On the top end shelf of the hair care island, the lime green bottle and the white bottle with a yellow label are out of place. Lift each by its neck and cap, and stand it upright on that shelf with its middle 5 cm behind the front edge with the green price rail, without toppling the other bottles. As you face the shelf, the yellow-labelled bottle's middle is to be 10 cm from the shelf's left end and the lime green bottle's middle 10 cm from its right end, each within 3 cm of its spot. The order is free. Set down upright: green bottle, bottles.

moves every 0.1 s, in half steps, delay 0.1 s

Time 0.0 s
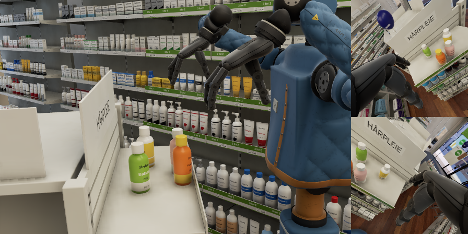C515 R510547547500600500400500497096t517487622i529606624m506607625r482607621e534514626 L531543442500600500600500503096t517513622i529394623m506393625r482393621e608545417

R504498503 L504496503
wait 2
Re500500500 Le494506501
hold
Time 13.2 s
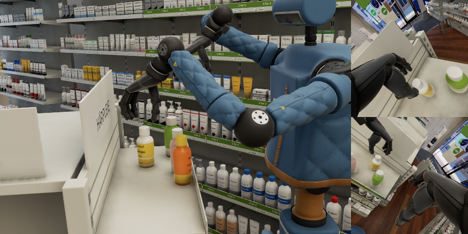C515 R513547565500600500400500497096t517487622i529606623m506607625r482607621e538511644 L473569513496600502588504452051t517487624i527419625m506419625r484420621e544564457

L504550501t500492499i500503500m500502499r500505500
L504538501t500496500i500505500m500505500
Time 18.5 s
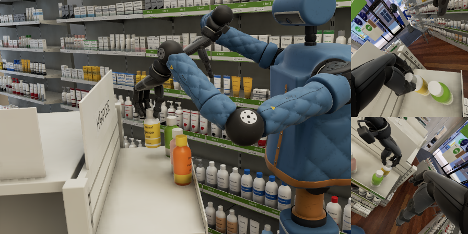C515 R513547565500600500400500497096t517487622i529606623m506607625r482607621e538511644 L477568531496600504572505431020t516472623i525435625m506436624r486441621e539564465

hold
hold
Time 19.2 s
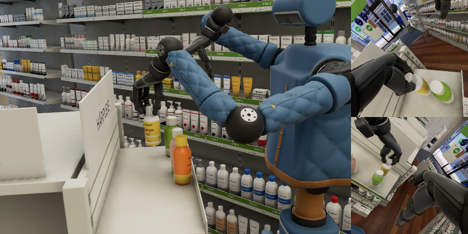C515 R513547566500600500400500497096t517487622i529606623m506607625r482607621e538511644 L477567527496600503572505431020t516472623i525435625m506436624r486441621e540563463

L503498409
L503496397
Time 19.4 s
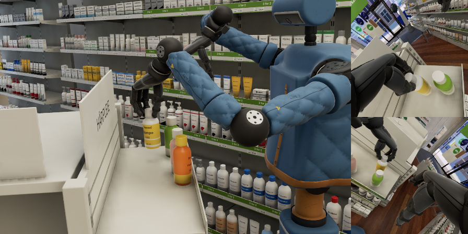C515 R513547566500600500400500497096t517487622i529606623m506607625r482607621e538511644 L477567517496600504572505431020t516472623i525435625m506436624r486441621e543564458

L505496395
L509498396
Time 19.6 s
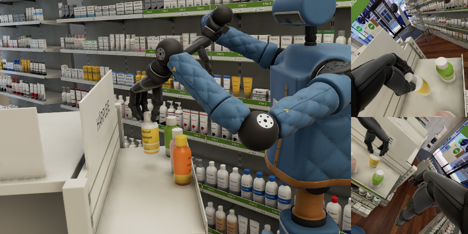C515 R513547565500600500400500497096t517487622i529606623m506607625r482607621e538511644 L477567502496600504572505431020t516472623i525435625m506436624r486441621e547564451

L513498397498498498500
L517496397
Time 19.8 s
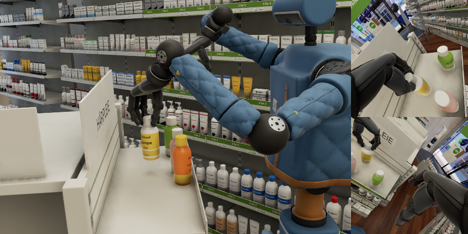C515 R513547565500600500400500497096t517487622i529606623m506607625r482607621e538511644 L478567493497600503572505431020t516472623i525435625m506436624r486441621e552564446

L519496398
L525496399
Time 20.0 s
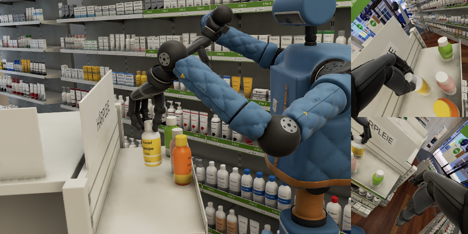C515 R513547565500600500400500497096t517487622i529606623m506607625r482607621e538511644 L480567482497600503573505431020t516472623i525435625m506436624r486441621e556564441

L531496400
L538496403
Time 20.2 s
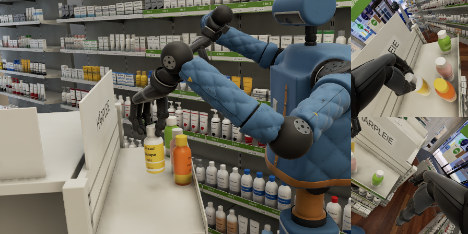C515 R513547565500600500400500497096t517487622i529606623m506607625r482607621e538511644 L483567470497600503573505431020t516472623i525435625m506436624r486441621e562563436

L544498407e552488459
L547498411
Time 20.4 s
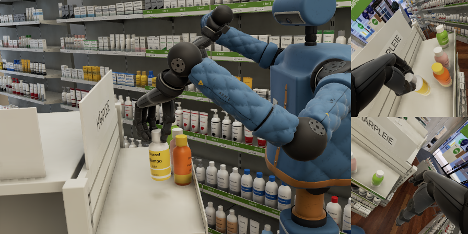C515 R513547565500600500400500497096t517487622i529606623m506607625r482607621e538511644 L488567459497600503573505431020t516472623i525435625m506436624r486441621e568562431

L546502419
L539516434
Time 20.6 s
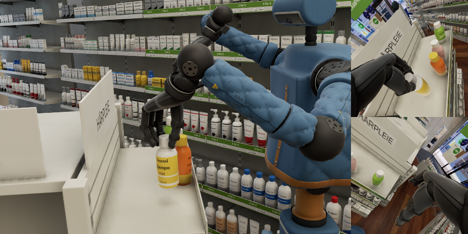C515 R513547565500600500400500497096t517487622i529606623m506607625r482607621e538511644 L493568450497600503573505431020t516472623i525435625m506436624r486441621e574561428

L530530451
L519536475
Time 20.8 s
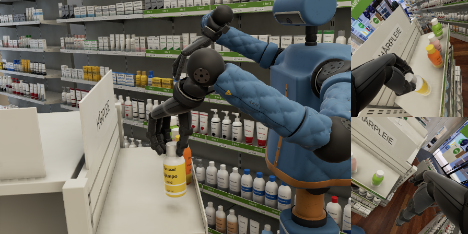C515 R513547565500600500400500497096t517487622i529606623m506607625r482607621e538511644 L496572443497600503573504431020t516472623i525435625m506436624r486441621e579562425

L510536492
L504526501
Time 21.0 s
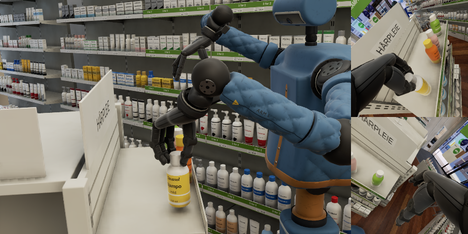C515 R513547565500600500400500497096t517487622i529606623m506607625r482607621e538512644 L497577442497600503573504431020t516472623i525435625m506436624r486441621e582563424

L502514502
L504504503
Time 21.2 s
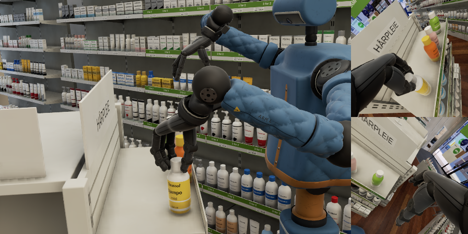C515 R513547565500600500400500497096t517487622i529606623m506607625r482607621e538512644 L497578442497600503573504431020t516472623i525435625m506436624r486441621e582563424

L504498503
hold
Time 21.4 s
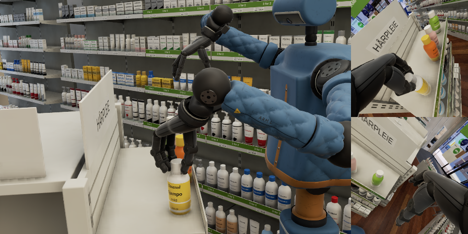C515 R513547565500600500400500497096t517487622i529606623m506607625r482607621e538511644 L497578442497600503573504431020t516472623i525435625m506436624r486441621e583563424

hold
hold
L501498504500502500500t503489497i499507498
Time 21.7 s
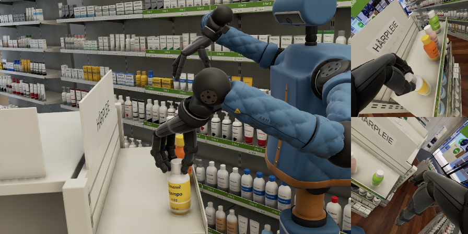C515 R513547565500600500400500497096t517487622i529606623m506607625r482607621e538511644 L497578442497600503573504431020t516472623i525435625m506436624r486441621e583563424

L502498502500504500500t501496499i500502499m500501499
L504498503t500501500i500499500m500499500
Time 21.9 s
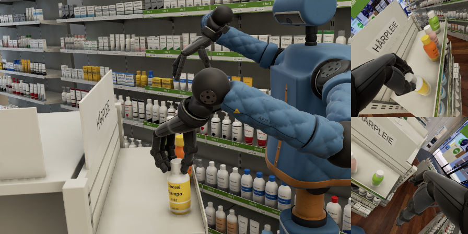C515 R513547565500600500400500497096t517487622i529606623m506607625r482607621e538511644 L497578442497600503571504430021t517473623i525435625m506436624r486441621e582564425

Lt499501500i500499500m500498500r500498500
Lt499502500i500498500m500498500r500497500
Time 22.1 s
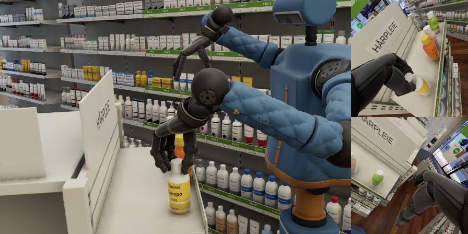C515 R513547565500600500400500497096t517487622i529606623m506607625r482607621e538511644 L497578442497600503571504430023t516474623i525434625m506435624r486441621e582564424

Lt500502500i500498500m500497500r500497500
Lt500505500i501495500m500493500r499493500
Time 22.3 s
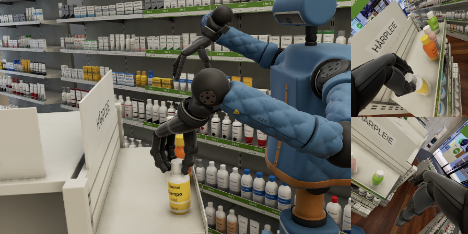C515 R513547565500600500400500497096t517487622i529606623m506607625r482607621e538511644 L497579442497600503571504430026t516475623i525433625m506434624r486439621e582564424

L502494502t501502500i500498500m500497500r499493500
L502482502t501506500i501493500m500493500r499490500
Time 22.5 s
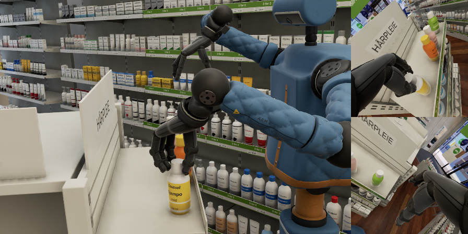C515 R513547565500600500400500497096t517487622i529606623m506607625r482607621e538511644 L497578442497600503571504430031t516478623i526430625m506430624r486433621e582564425

L504466503t501510500i501489500m500489500r499489500
L504438503t500515500i501485500m500485500r499485500
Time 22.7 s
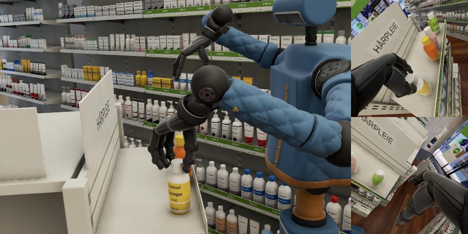C515 R513547565500600500400500497096t517487622i529606623m506607625r482607621e538511644 L497574442498600503571504430045t517484624i526422625m506422624r485426621e581563425

L507414503t500511500r499488500
L522408504r499491500
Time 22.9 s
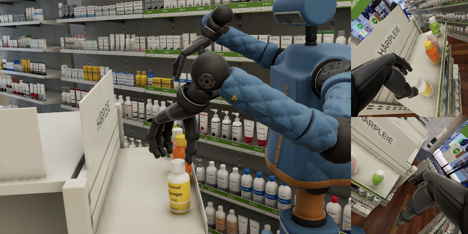C515 R513547565500600500400500497096t517487622i529606623m506607625r482607621e538511644 L497566442497600503571504430058t517491624i527416625m506416624r484418621e577560426

L540414505
L556432504
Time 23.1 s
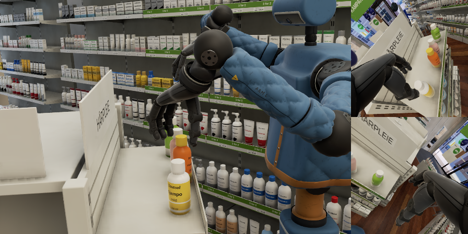C515 R513547565500600500400500497096t517487622i529606623m506607625r482607621e538511644 L501557442497600503571504430061t517492624i527414625m506414624r484415621e577556425

L564452504
L552470504
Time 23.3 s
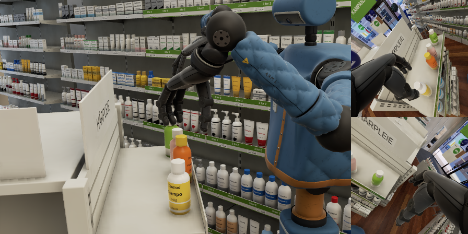C515 R513547565500600500400500497096t517487622i529606623m506607625r482607621e538511644 L508551442497600503572504430062t517492624i527414625m506414624r484414621e581555423

L532482504
L515492505
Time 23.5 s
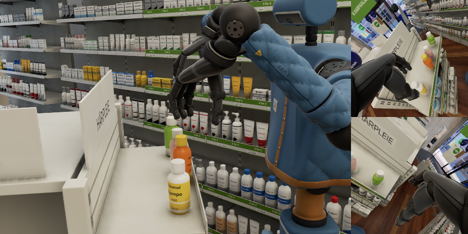C515 R513547565500600500400500497096t517487622i529606623m506607625r482607621e538511644 L512549443497600503572504430062t517492624i527414625m506414624r484414621e583554422

hold
hold
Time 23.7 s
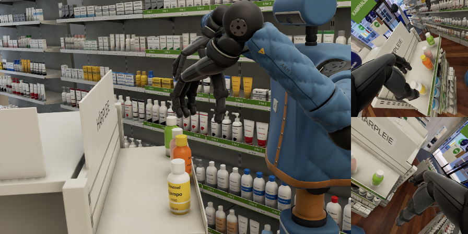C515 R513547565500600500400500497096t517487622i529606623m506607625r482607621e538512644 L512549443497600503572504430062t517492624i527414625m506414624r484414621e584554422

hold
hold
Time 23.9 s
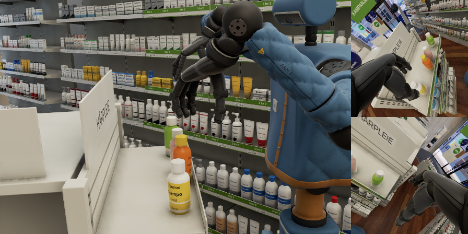C515 R513547565500600500400500497096t517487622i529606623m506607625r482607621e538512644 L512549443497600503572504430062t517492624i527414625m506414624r484414621e584554422

hold
hold
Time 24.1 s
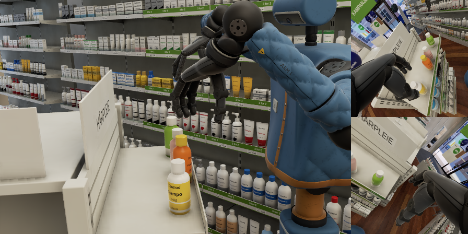C515 R513547565500600500400500497096t517487622i529606623m506607625r482607621e538512644 L512549443497600503572504430062t517492624i527414625m506414624r484414621e584554422

hold
hold
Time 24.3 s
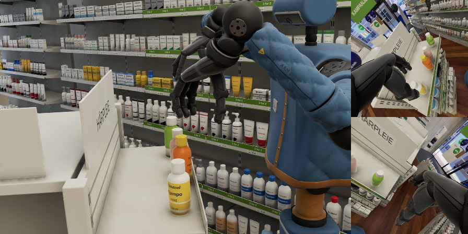C515 R513547565500600500400500497096t517487622i529606623m506607625r482607621e538511644 L512549443497600503572504430062t517492624i527414625m506414624r484414621e584554422

hold
hold
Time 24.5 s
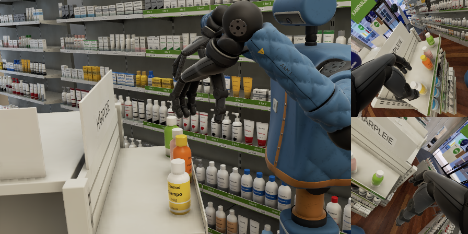C515 R513547565500600500400500497096t517487622i529606623m506607625r482607621e538511644 L512549443497600503572504430062t517492624i527414625m506414624r484414621e584554422

done
